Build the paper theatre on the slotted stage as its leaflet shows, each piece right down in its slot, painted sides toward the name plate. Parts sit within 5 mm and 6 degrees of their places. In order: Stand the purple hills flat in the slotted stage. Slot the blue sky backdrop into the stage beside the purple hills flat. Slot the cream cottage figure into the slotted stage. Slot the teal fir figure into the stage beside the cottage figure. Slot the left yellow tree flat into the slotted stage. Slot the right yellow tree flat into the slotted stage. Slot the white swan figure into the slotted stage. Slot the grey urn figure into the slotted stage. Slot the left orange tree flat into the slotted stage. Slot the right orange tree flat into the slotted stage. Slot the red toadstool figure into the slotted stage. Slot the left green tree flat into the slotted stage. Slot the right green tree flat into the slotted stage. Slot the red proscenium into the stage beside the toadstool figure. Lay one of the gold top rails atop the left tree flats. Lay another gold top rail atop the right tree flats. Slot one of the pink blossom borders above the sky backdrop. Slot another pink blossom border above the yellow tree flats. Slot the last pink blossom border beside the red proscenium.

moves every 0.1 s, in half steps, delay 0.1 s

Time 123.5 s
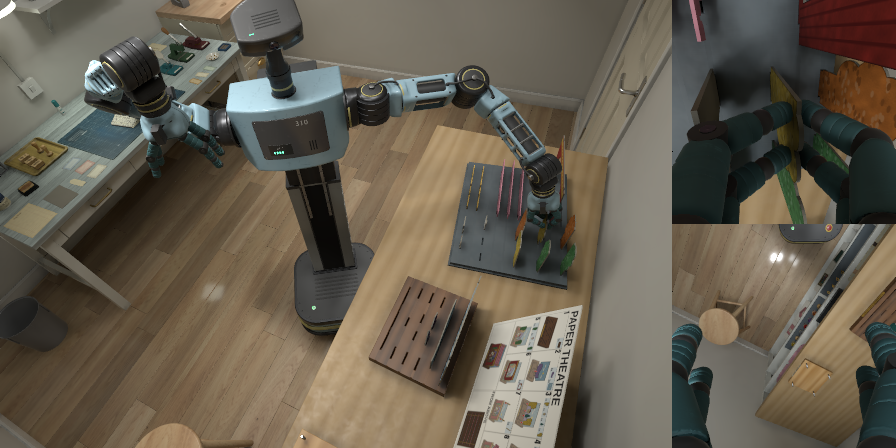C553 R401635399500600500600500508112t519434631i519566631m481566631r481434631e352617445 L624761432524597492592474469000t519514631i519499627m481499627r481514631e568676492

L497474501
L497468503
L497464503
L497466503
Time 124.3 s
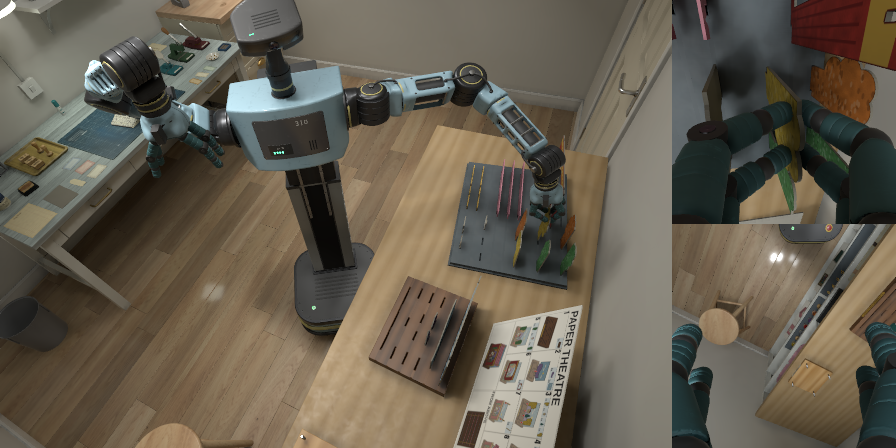C553 R401635399500600500600500508112t519434631i519566631m481566631r481434631e352617445 L624754432524597492592474469000t519513631i519499627m481499627r481514631e567676495

hold
hold
L493482497
L487462490
L480438481500502500500
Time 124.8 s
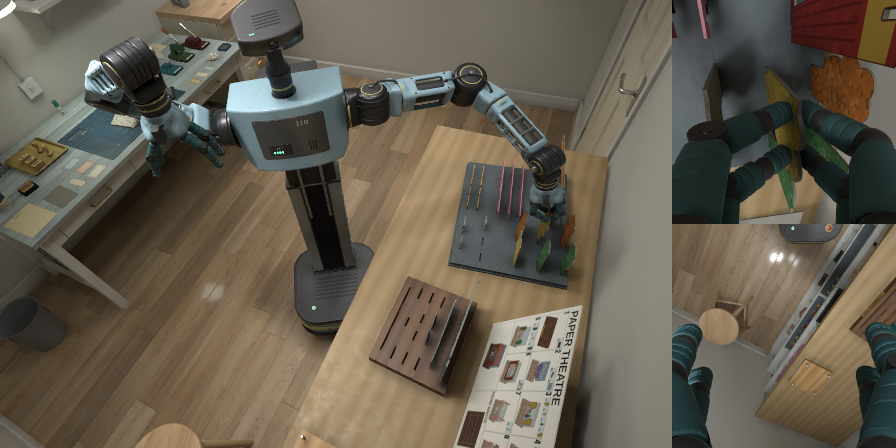C553 R401635399500600500600500508112t519434631i519566631m481566631r481434631e352617445 L624752432524597492592474469000t519513631i519499627m481499627r481514631e567676495

L472418473
L462400465500504500500
L451386461500506500500
L437384453
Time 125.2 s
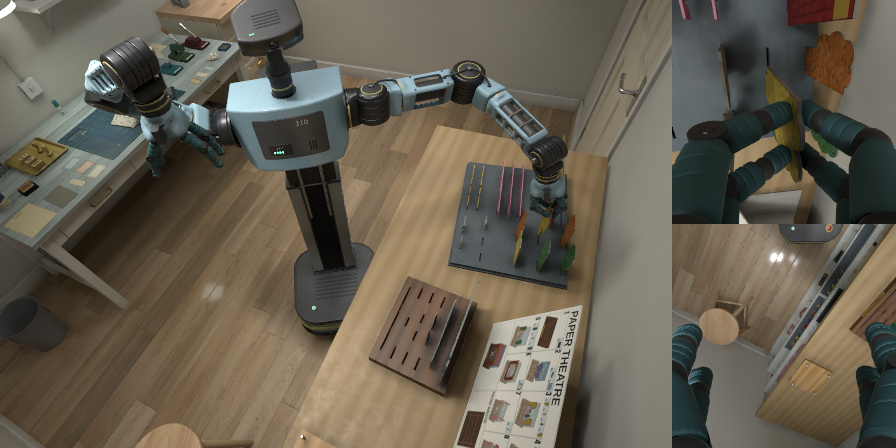C553 R401635399500600500600500508112t519434631i519566631m481566631r481434631e352617445 L619739427524597492591474468000t519513631i519499627m481499627r481514631e567675497

L423390449500506500500
L403414446499506502500e502498484
L386438445499508502500e504502480
L374470444500508500500
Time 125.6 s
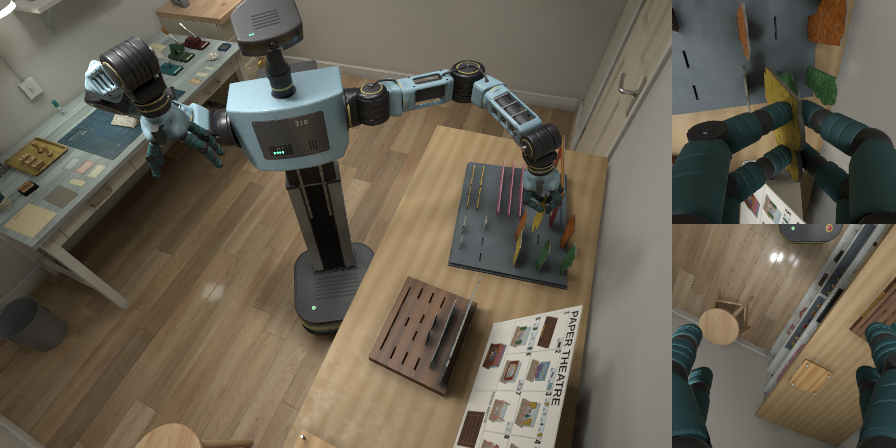C553 R401635399500600500600500508112t519434631i519566631m481566631r481434631e352617445 L606723419524597490590474465000t519513631i519499627m481499627r481514631e567674497

L369496445502508501500
L368518442501508503500
L367532440501508503500
L370542438499508502500
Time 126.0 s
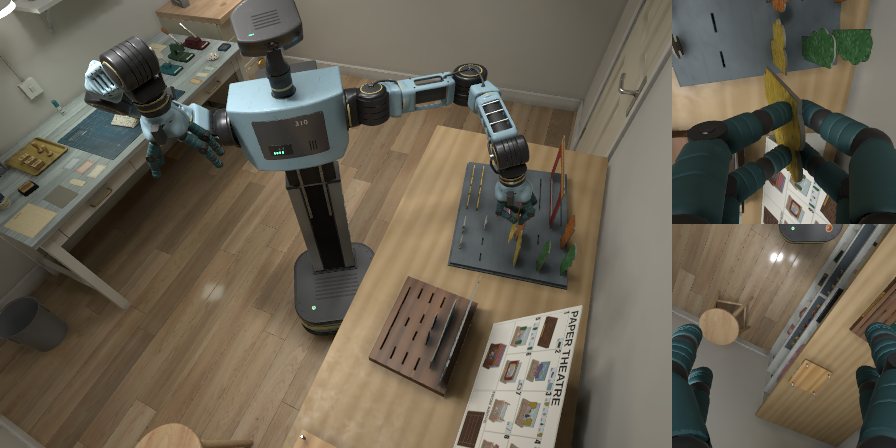C553 R401635399500600500600500508112t519434631i519566631m481566631r481434631e352617445 L586722409524596490588474461000t519513631i519499627m481499627r481514631e568674492

L372548437499508502500
L376552434499508502500
L379554431499508502500
L381560430499508502500
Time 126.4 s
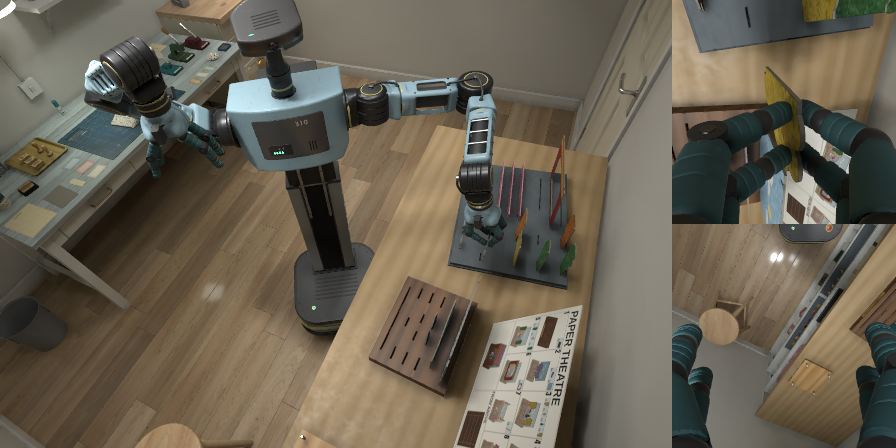C553 R401635399500600500600500508112t519434631i519566631m481566631r481434631e352617445 L566730399524596489586474457000t519513631i519499627m481499627r481514631e569673482

L386564430499508502500e485504393
L393568433499506502500e478506394
L404570439499506502500e472510400
L424570452e473512418
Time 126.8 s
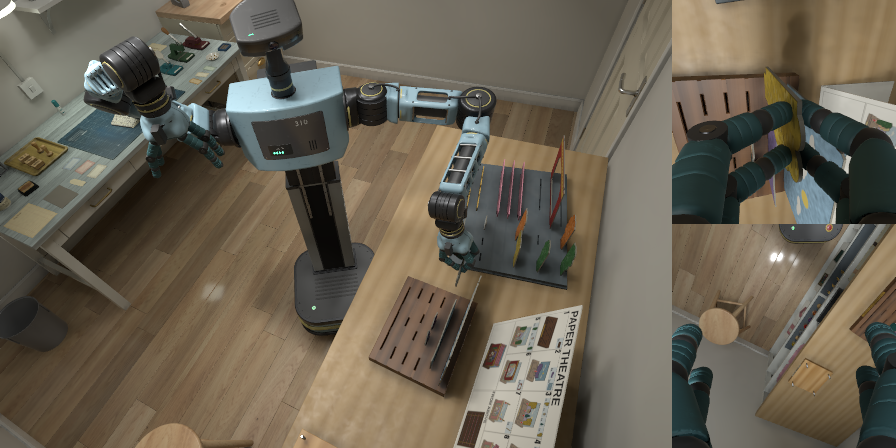C553 R401635399500600500600500508112t519434631i519566631m481566631r481434631e352617445 L548741387523597489585474454000t519513631i519499627m481499627r481514631e567674465

L445564465e475516438
L469554481
L483540493
L494524500
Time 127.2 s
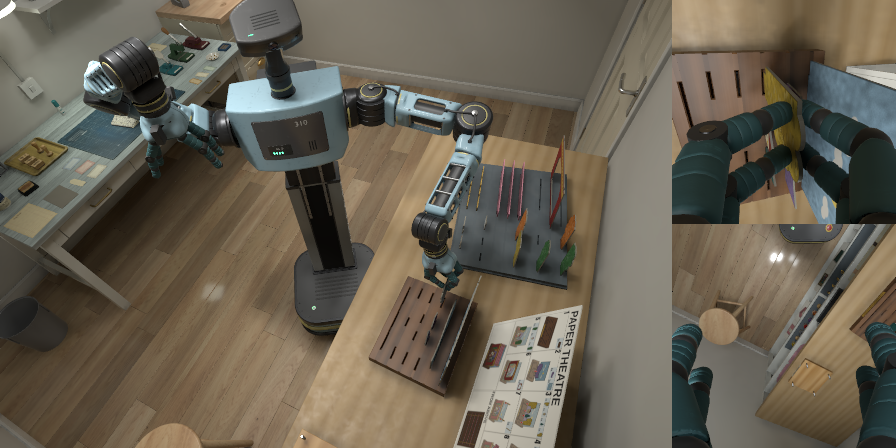C553 R401635399500600500600500508112t519434631i519566631m481566631r481434631e352617445 L540751381522597488584475453000t519513631i519499627m481499627r481514631e563676453

hold
hold
hold
L499500502500502500500
hold
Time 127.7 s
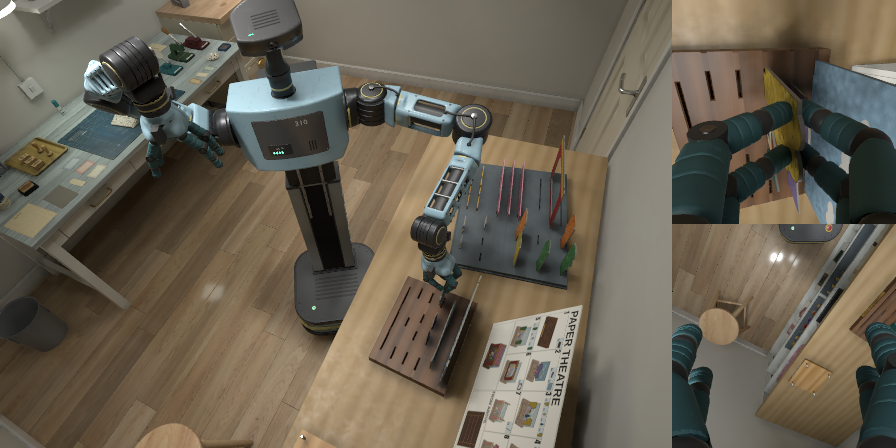C553 R401635399500600500600500508112t519434631i519566631m481566631r481434631e352617445 L539753381522597488584475453000t519513631i519499627m481499627r481514631e562677452

hold
L498498504
L499500502
L501502503
L502506501
